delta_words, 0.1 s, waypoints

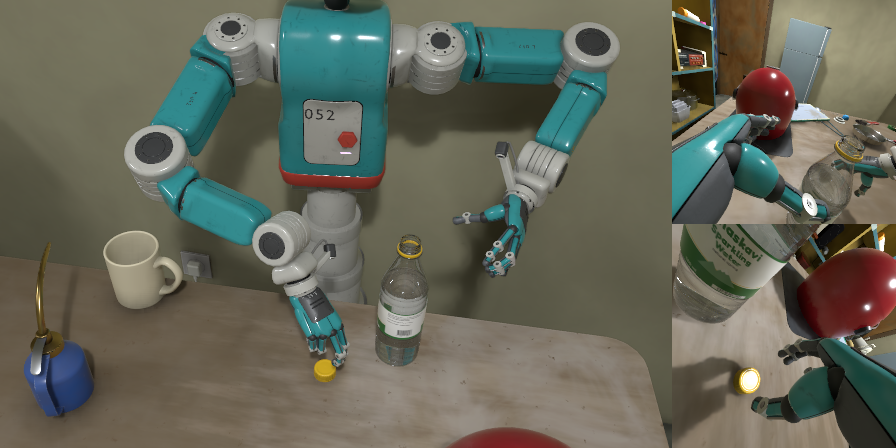R 3 679 563, 0 100 1, 63 0 -77, 45, tips 10 4 82, 16 59 83, 4 58 83, -6 27 44, -14 26 40. L 186 536 616, -89 37 -27, -26 6 96, 63, tips 10 16 77, 13 -77 79, 3 -78 78, -8 -78 75, -19 -76 62. Camera 739, 2 64 77, 100 -3 0

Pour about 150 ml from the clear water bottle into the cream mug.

R down 8 tipaway 0 open 1t500500500i500500500m500499500r500500500l500500500 L right 4 down 30 away 8 tipnear 2 ccw 1 tipleft 9t500500501i500498498m500500500r500499500l500500500
